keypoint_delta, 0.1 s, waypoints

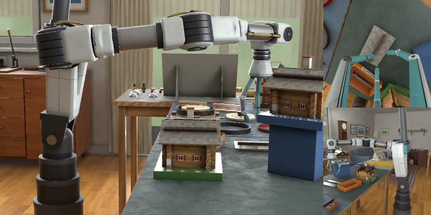R 333 317 1715, 0 100 3, -10 3 -100, 52, tips 0 -16 199, 35 20 199, -35 20 199. Base. Camera 425, 0 16 99, 100 -1 0

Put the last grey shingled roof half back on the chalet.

R510564516500503489500498498t500499500i500500500m499501500 B500501500
